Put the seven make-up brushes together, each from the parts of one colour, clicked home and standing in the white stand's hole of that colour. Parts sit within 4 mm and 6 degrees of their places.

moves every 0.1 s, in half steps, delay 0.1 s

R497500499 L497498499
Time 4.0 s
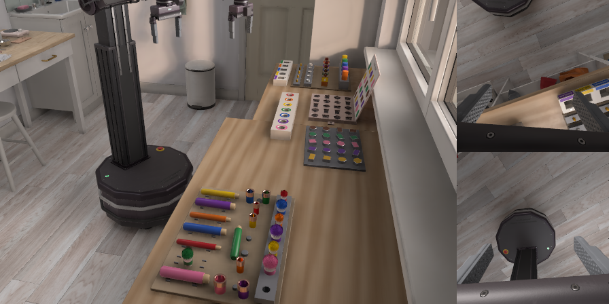C530 R440608653500600500436500423110e361577688 L512617706500600500563500577110e505519774

E490499
E469495
E446492
E438490
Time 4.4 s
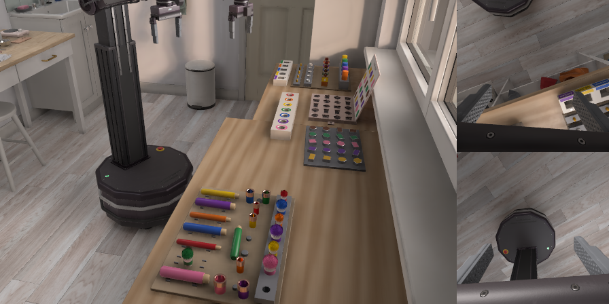C530 R440608653500600500437500423110e361577688 L512617706500600500563500577110e505519773

R496498500 E453493
hold
hold
hold
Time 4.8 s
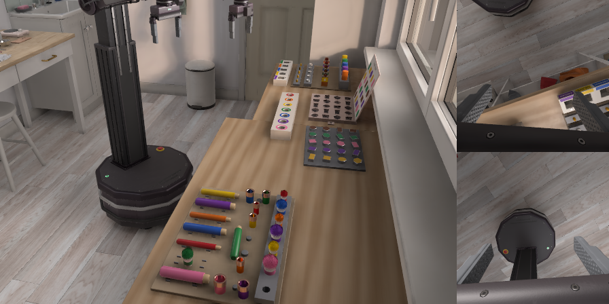C530 R440608653500600500437500423110e361577688 L512617706500600500563500577110e505519773

hold
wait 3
B501498501
B504494503
B508489505
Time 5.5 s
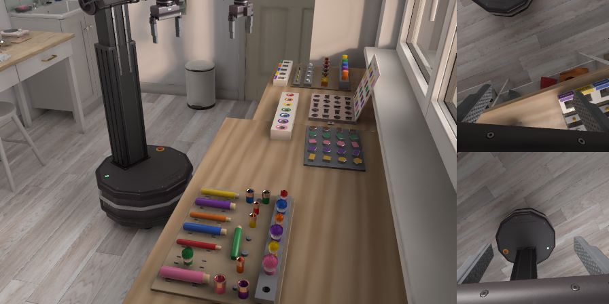C530 R440608653500600500437500423110e361577688 L512617706500600500563500577110e505519773

B511483507
B514478508
B517474510
B520470513
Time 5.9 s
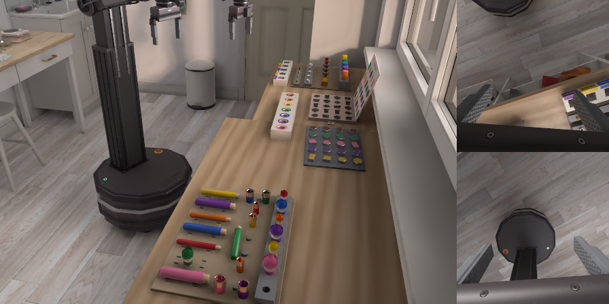C530 R440608646500600500438500421110e361577679 L512617701500600500562500579110e503519767

L497498502 B523465515
B526461517
B528458518
B531455519
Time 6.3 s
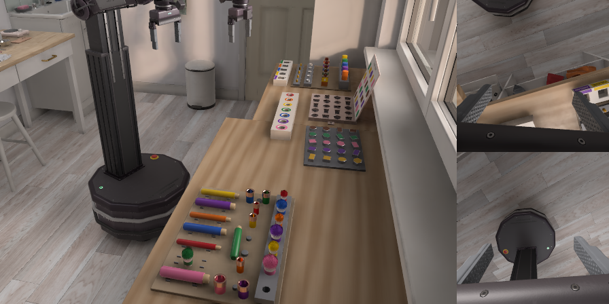C530 R442608631500600500442500419110e362577660 L511617688500600500558500581110e500519755

B533451521
B535448522
B536446523
B537445524
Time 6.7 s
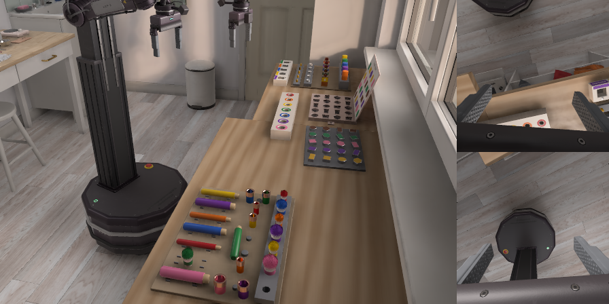C530 R446608608500600500447500415110e364577633 L511617671500600500553500585110e496519736

B539443525
B540442525
B540441525
B540441525
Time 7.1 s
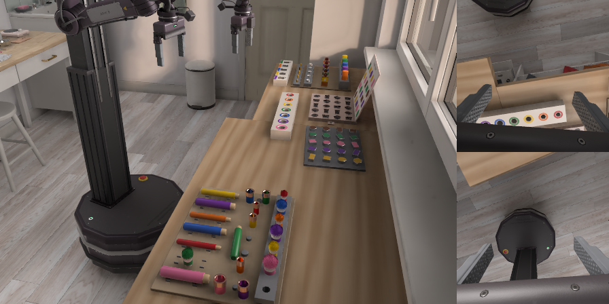C530 R453608583500600500454500411110e369577601 L513617650500600500546500589110e493519714

B540440525
B540441525
B539442525
B538444524
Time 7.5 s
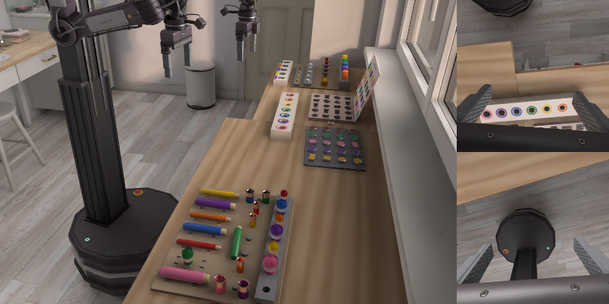C530 R462608557500600500461500408110e377577568 L516617628500600500539500592110e491519691

B537446523
B535448522
B534450522
B532453520
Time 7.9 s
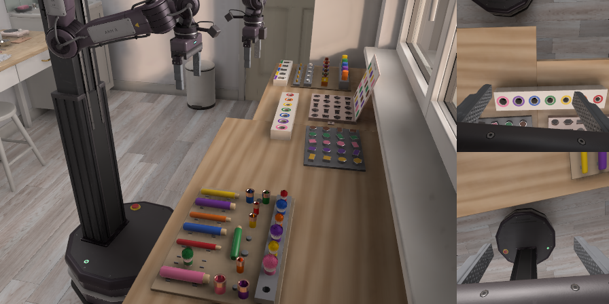C530 R472608533500600500468500405110e386577539 L521617608500600500532500595110e491519670

B529456519
B526460517
B524464515
R497498503 B521468513
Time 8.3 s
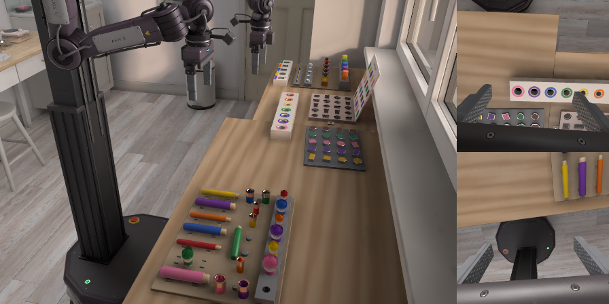C530 R481608515500600500473500404110e395577516 L525617593500600500527500596110e492519652

B518472512
B515477510
B512482508
B509487506
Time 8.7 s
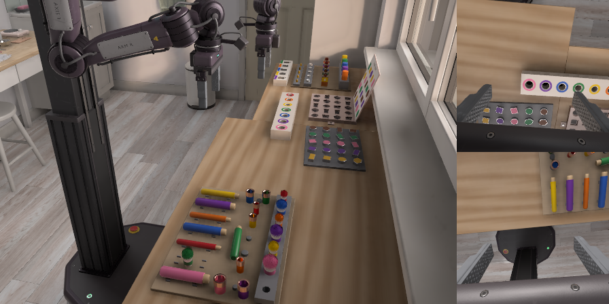C530 R487608504500600500477500403110e402577501 L529617583500600500523500597110e493519641

B506491504
hold
hold
hold
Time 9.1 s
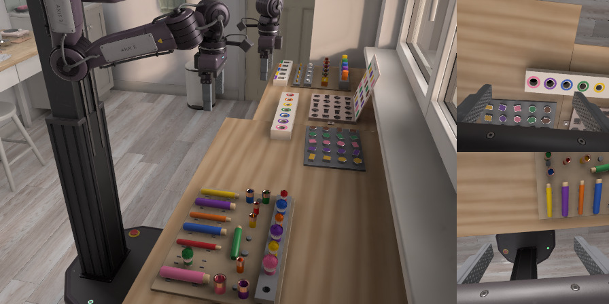C530 R490608500500600500478500402110e404577496 L530617580500600500522500598110e494519638

R498502500 L498500500
R500510498e506512501 L500510498e503512495
R499522496e506526501 L499522496e503526495
R497534497e504538501 L497534497e502538498
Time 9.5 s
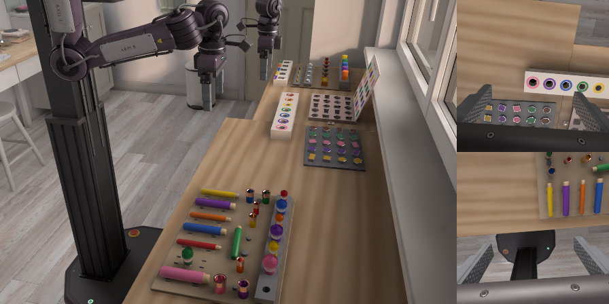C530 R490609501500600500478500402110e404578496 L530618581500600500522500598110e494520638

R498544498e504542499 L498542498e502544498
R498552498e501542496 L496552501e501548496
R498546498e502540498 L498546500e503544495
R498540498e504540499 L498538498e503540495
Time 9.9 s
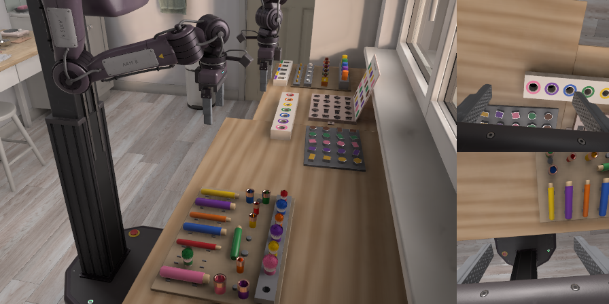C530 R490619500500600500478500402110e404587496 L530628580500600500522500598110e494529637

R498538498e504540501 L498536498e502540498
R498538498e504540501 L496538499e502542498
R498538498e504540501 L498538498e502540498
R498538498e504540499 L498538498e502540498
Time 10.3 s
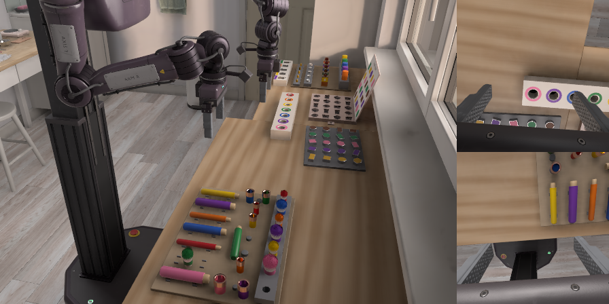C530 R490628500500600500478500402110e404596496 L530637581500600500522500598110e494538637

R498538498e504540501 L498536498e502540498
R498538498e504540501 L498536498e502540498
R498538498e504540501 L498536498e502540498
R498536500e504540501 L498536498e502540498
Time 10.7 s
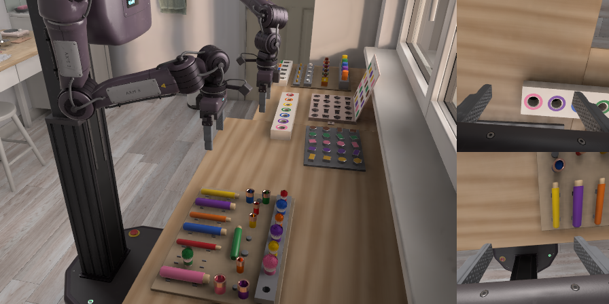C530 R490637500500600500478500402110e404605496 L530646580500600500522500598110e494547637

R498536500e504540501 L498536498e502540498
R498532498e505540503 L498530498e502536500
R498520498e507534505 L498518498e502528500
R498506498 L498506500
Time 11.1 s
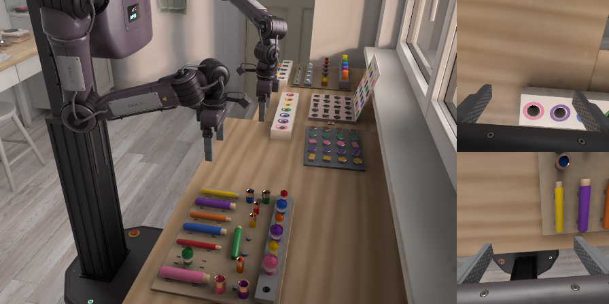C530 R490645500500600500478500402110e404614496 L530654580500600500522500598110e494555637

hold
hold
hold
hold
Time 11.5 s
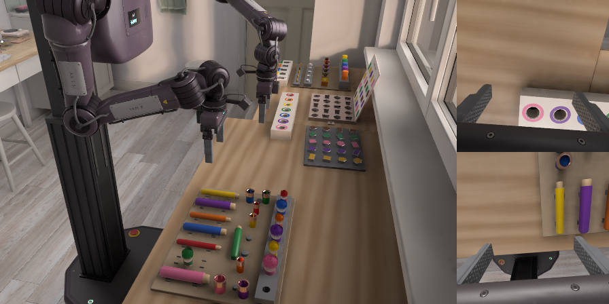C530 R490646500500600500478500402110e404615496 L530655581500600500522500598110e494557638

hold
R502498500500500498500
R513494501499498494500
R525486503497496488500
R541478507496494480500
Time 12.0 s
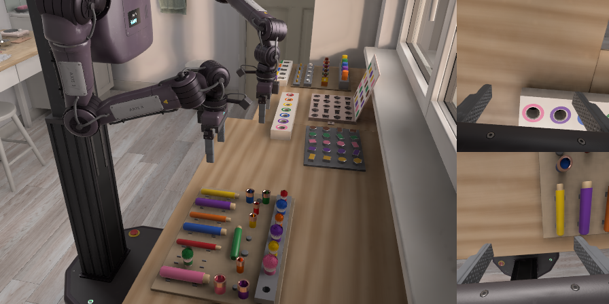C530 R491645501502600499479500402110e405616496 L530655581500600500522500598110e494557638

R554472513494490475500
R563464517493488471500
R568456522492486465500
R572452527492482463500
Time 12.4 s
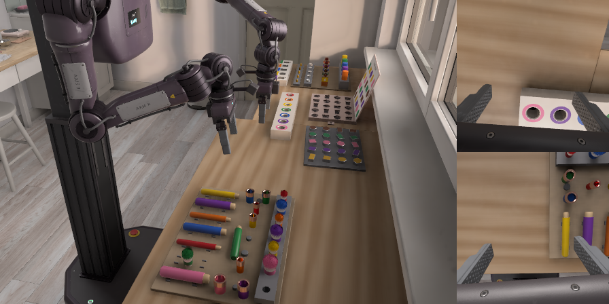C530 R503639504520598496485499401110e411617488 L530655581500600500522500598110e494557638

R569448536493478461500
R564448541495476460500
R557452545496472462500e561480431
R547460545495470466500e564472428
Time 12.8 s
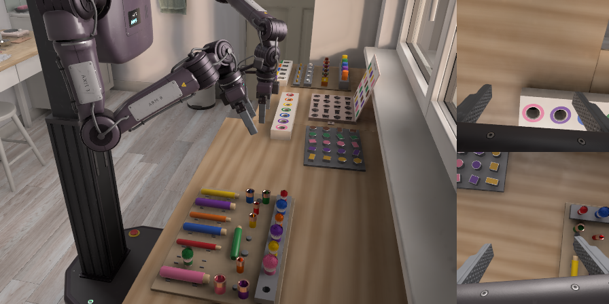C530 R519628511548588495500495400110e422615473 L530655581500600500522500598110e494557638

R534472542495468470500e562462419
R520486533495468477500e557450414
R508504517495468485500e553440415
R497520497492470493500e546430414
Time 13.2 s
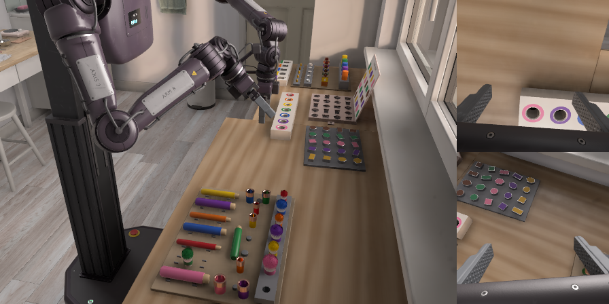C530 R527622521566575505522488403110e436607455 L530655581500600500522500598110e494557638

R490536472492474502500e537422418
R482546447492480510500e527414418
R476552419490488519500e518410424
R468550394489496523500e507408431
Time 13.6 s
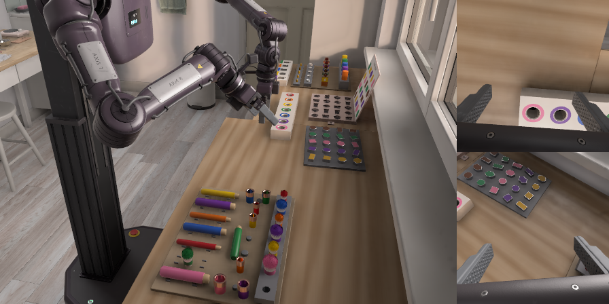C530 R526629515564575513540482410110e444590436 L530655581500600500522500598110e494557638

R462546377492504526500e496408435
R456540364492514530500e487412443
R447530356495522532500e475418452 L498498498
R440520358497526531500e466422458
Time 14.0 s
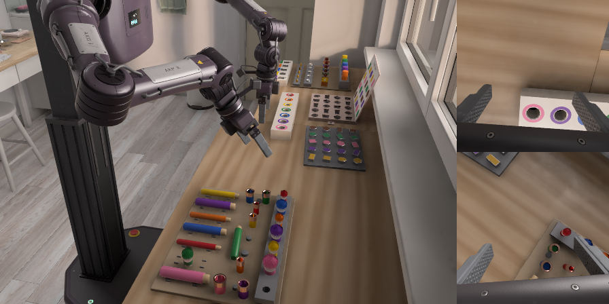C530 R518640489548587506541484410110e442569421 L530655580500600500522500598110e494557638

R433512363499530531500e462432467
R428504377500536529500e459442472
R427498391502538526500e458452479
R426494408503536524500e460462486
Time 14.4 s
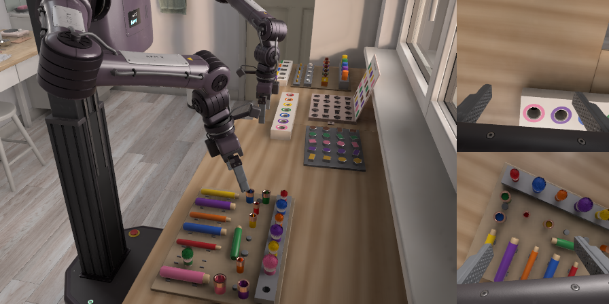C530 R503643459527596497521491403110e432554413 L530655580500600500522500598110e494557638

R430494425505534521500e462466488
R436494441506532519500e465476491
R443492453508530517500e470482494
R449492466507526513500e477484497
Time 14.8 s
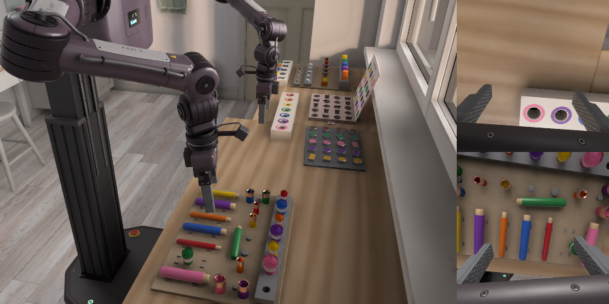C530 R488642441510599496496496400110e422546410 L530655580500600500522500598110e494557638

R460494478504520509500
R470496486504514507500
R482496494503508505500
R491498498500504502500
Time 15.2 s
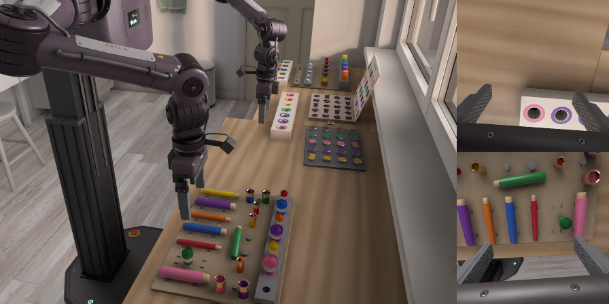C530 R479641435501600500480500402110e416544409 L530655580500600500522500598110e494557638

hold
hold
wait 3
R498496502
hold
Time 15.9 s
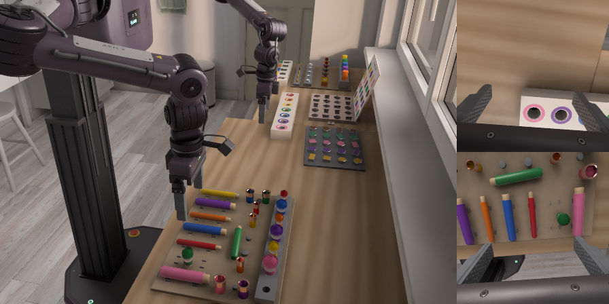C530 R478641435500600500478500402110e415544409 L530655580500600500522500598110e494557638

hold
R498500500500500500460 L498498500500502500460
R498512500500500500460 L495498497496508499460
R498530500500500500460 L492496492491518498460
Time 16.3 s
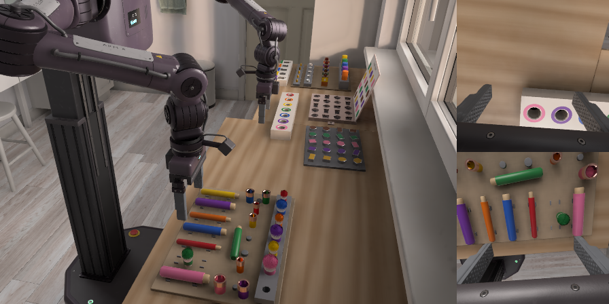C530 R479641435500600500478500402110e415544409 L530655580500600500523500597110e494557638

R496552501 L488496484485534497500
R496570501 L485494477479546497500
R498576500500500500500e538516506 L484494473476552493460
R498568500 L483492471475554489460
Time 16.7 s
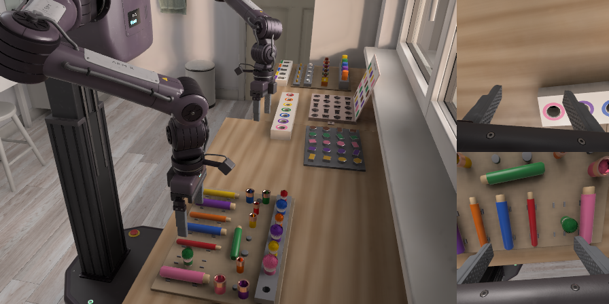C530 R478654435500600500478500402110e419546409 L528654576500599487549511586076e491557642

R498548500 L481492471475556487472
R496528501500500500460 L481492471474556485500
R498510502500500500460 L481492471473554481500
R500500502500500500461 L482492473475552479500
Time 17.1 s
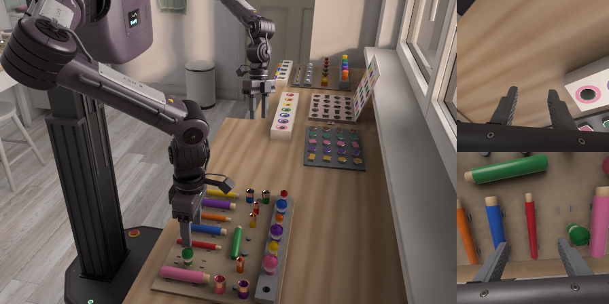C530 R478664435499600500478500402060e424549410 L524653569501595467582518555041e486556647

L482490473474552475500e483494516
L481490471475550473500e485494514
L483490471475548471500e486498511
L484490473475548469500
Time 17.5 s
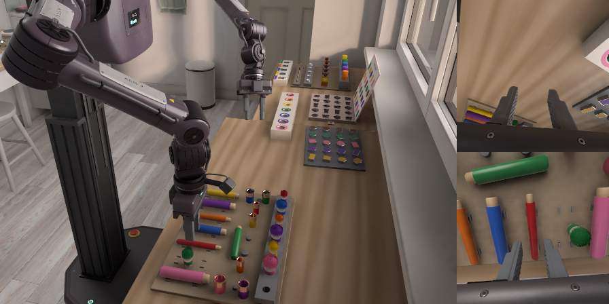C530 R478664435499600500478500402028e424549410 L520651562502586449598507516041e481555651

L482490473476546466500
L482490473476544464500
L482490473475542462500
L482490473475542461500
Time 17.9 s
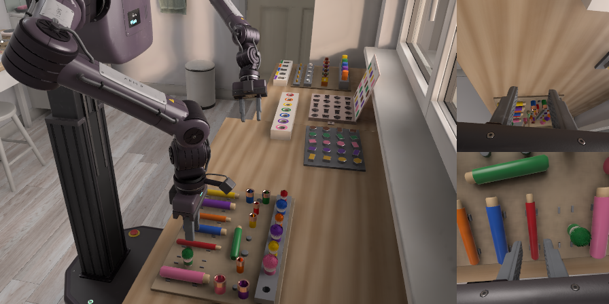C530 R478664435499600500478500402028e424549410 L517649556502574433596481482041e478555654

L482488473476540456500
L482488473476536456500
L482488473475534454500
L482488473475532452500
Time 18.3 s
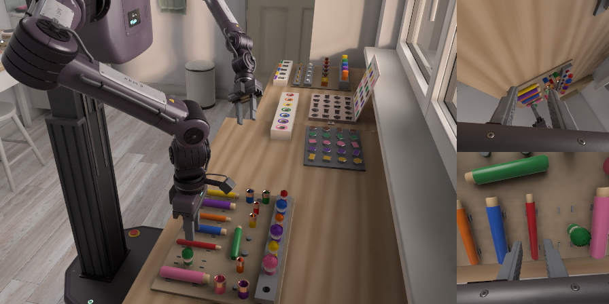C530 R478664435499600500478500402028e424549410 L513647550503560420576447463041e476557655

L482488475477530452500
L482488475477528450500
L482488473476524448500e508516490
L482488473476522446500e511516487
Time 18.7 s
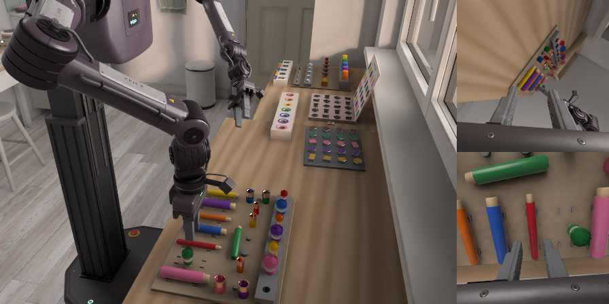C530 R478664435499600500478500402028e424549410 L509644544503543410541417462041e476560654

L482486475476520446500
L480488476476518446500
L483488477475514444500
L480486476475512444500
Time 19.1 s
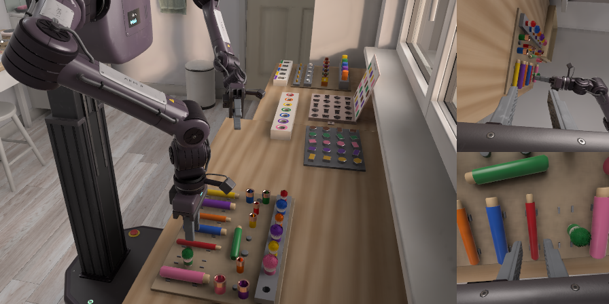C530 R478664435499600500478500402028e425549410 L506642538503524403497403476041e478565651

L481486478477508444500
L483488477477506444500
L483488477478504446500
L483488479479500449500
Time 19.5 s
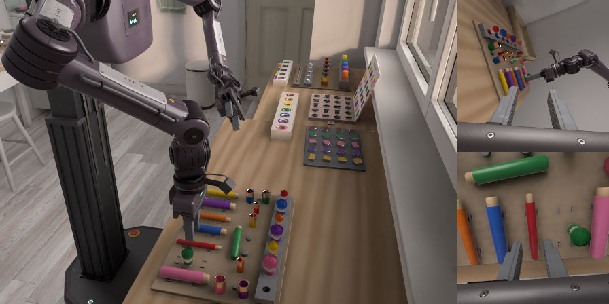C530 R478664435499600500478500402028e425549410 L502639533503505400455411494041e479572647

L487490487483500461500e507528476
L490494492490500474500e508516482
L495496497495498487500
hold
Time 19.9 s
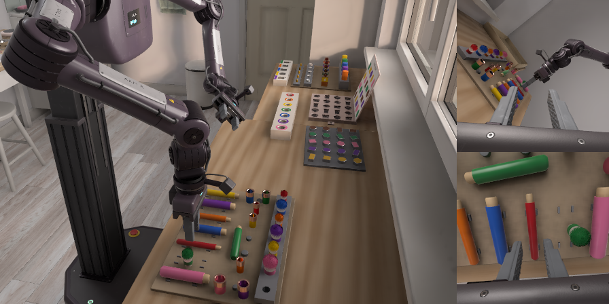C530 R478664435499600500478500402028e424549410 L500637530503493400433426503041e480578642

hold
hold
R496508501500500498500
R496518501
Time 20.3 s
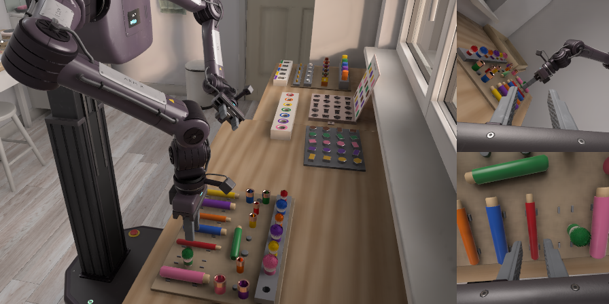C530 R478664435500600500478500402028e424549410 L500637530504493400433426503041e480578642

R496526501 L498498500
R498528500
R496526501
R498518500
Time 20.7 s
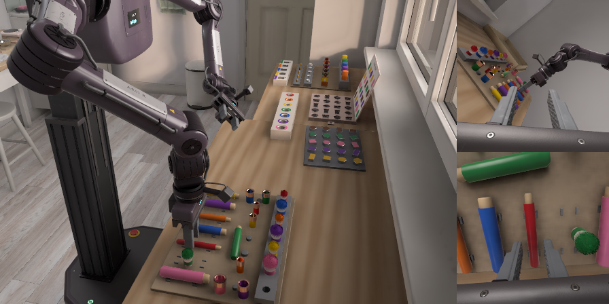C530 R478670435500600500478500402028e426552411 L500637530504493400433426502041e480578642

R498508500
hold
hold
R498498502500500498472
hold
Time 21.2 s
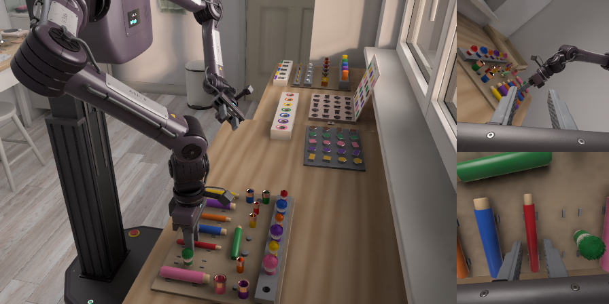C530 R478672435500600500478500402028e427553411 L500637530504493400433426502041e480578642

R498498500
hold
hold
hold
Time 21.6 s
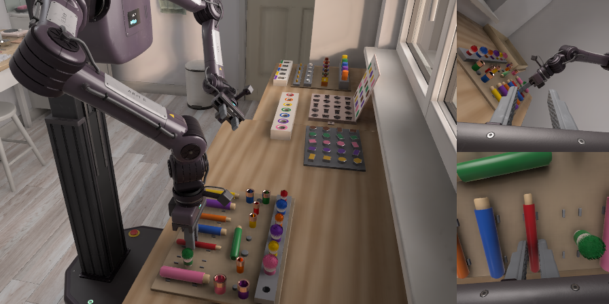C530 R478672435501600500478500402013e427553411 L500637530504493400433426502041e480578642

R498490502 L498500500500502500491
R498478502
R501464512502498498500 L500500498
R505454532505492495500 L499502494
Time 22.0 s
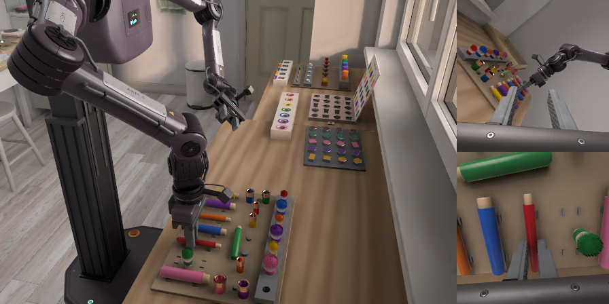C530 R478670435501600500478500402012e426552411 L500638530503493400433426503041e480578642

R512454553506484490500 L499504494
R516466574507476486500 L499504494
R517476586509472484500e511496502 L499504494
R518480590511472483500e515498503 L499504494
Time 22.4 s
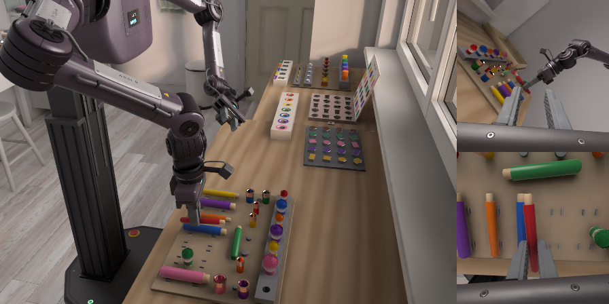C530 R480661446508600505490505401012e423550410 L500638528503493400433426503032e480579641

R520480592510472481500e517500502 L499504494
R518482592508472480500 L499504494
R518480592505472478500 L499504494
R520478592505472478500 L499502494
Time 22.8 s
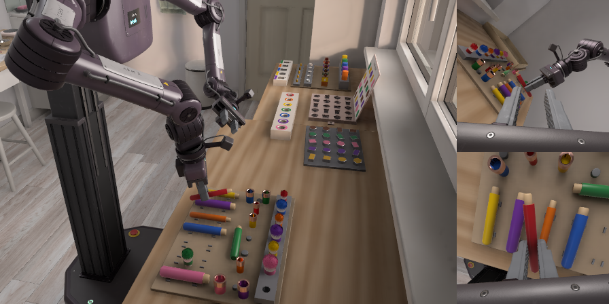C530 R485657466519597514513512402012e426550411 L500640527503493400433426503032e481580639

R520478592505472478500 L499502494
R518478592505472478500 L499504494
R518478590503474477500e540512514 L498504492
R520480590503474475500e545512517 L498504492
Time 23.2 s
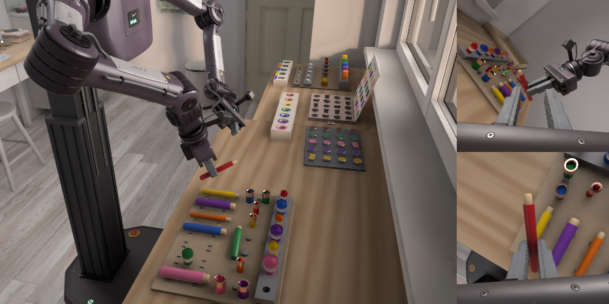C530 R490652486531592523536511407012e432553413 L500641525503493400433426503032e481582638

R518480588503474475500e544516521 L499504494
R517480584501476477500 L497502495
R514482571500482482500 L497502497
R509486549501488485500
